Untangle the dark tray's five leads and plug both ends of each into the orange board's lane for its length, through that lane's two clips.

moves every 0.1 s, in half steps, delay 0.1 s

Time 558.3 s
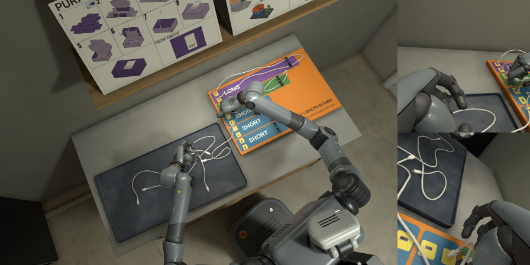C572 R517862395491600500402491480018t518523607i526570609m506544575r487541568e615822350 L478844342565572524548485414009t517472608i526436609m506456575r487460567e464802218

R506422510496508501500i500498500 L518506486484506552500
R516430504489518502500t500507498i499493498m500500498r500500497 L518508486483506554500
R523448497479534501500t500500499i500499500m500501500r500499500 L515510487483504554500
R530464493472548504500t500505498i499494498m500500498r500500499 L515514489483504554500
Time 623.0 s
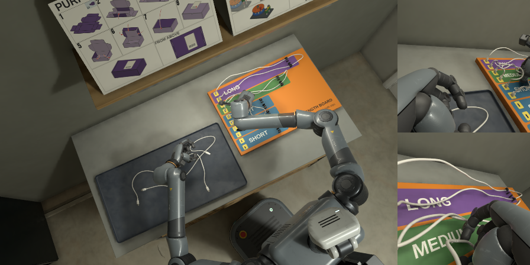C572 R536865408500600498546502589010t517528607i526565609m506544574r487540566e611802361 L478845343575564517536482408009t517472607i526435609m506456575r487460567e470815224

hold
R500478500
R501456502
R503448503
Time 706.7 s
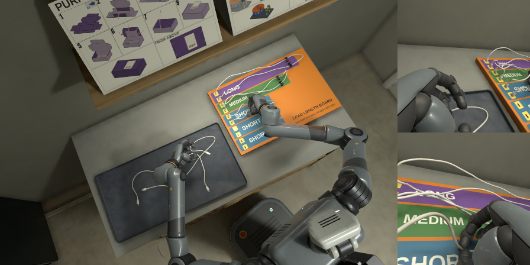C572 R546868404472596501505501600000t518539608i524550609m506545563r486543556e644819347 L478845343575564517536482408009t517472607i526435609m506456575r487460567e470815224

hold
hold
R499500504500496502500
R498500510500490502500
R497500512500486500500
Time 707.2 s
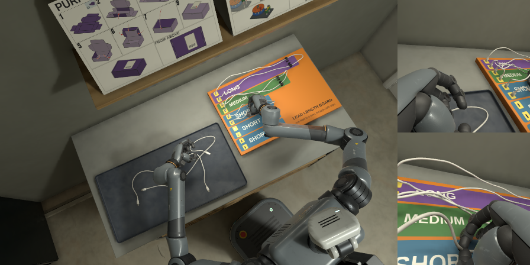C572 R546868405471596500504501600000t518539608i524550609m506545563r486543556e644819347 L478845342575564517536482408009t517472607i526435609m506456575r487460567e470815223

R499500512500486500500
R499500512500488500500
R497498512500490500500
hold
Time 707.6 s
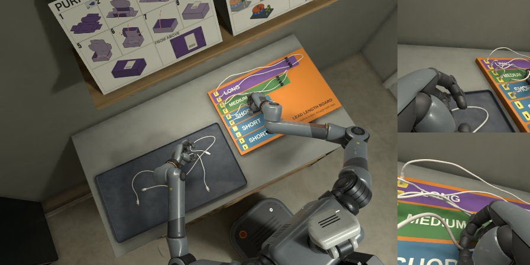C572 R546868407471596497494501600000t518539608i524550609m506545563r486543556e645817348 L478845342575564517536482408009t517472607i526435609m506456575r487460567e470815223

hold
hold
R504502493501506504500
R507502487500512510500e515506489
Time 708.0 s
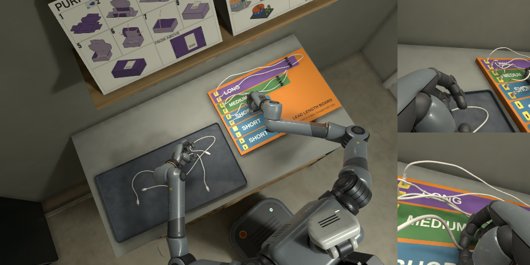C572 R545868408471596496492501600000t518539608i524550609m506545563r486543556e645817348 L477845342575564517536482408009t517472607i526435609m506456575r487460567e470815223

R510502486499514514500e520508486
R507502487500512516500
R506504491500506518500
R503502495500502516500
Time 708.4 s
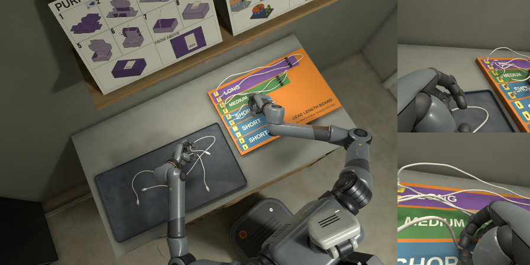C572 R546868405462593500501501600000t518539608i524550609m506545563r486543556e648819345 L478845342575564517536482408009t517472607i526435609m506456575r487460567e470815224

R502500499500500510500
hold
hold
R499502506500498500500
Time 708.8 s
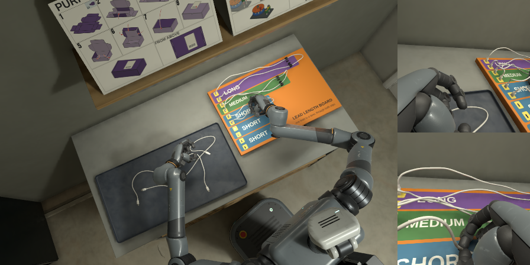C572 R546868404455589500501501600000t518539608i524550609m506545563r486543556e651820343 L477845342575564517536482408009t517472607i526435609m506456575r487460567e470815224

R498502510500494500500
R495500513500490502500
R495500513500492502500t500505497i500495497
R496500507500496500500t500503498i500497498m500500501r500500501
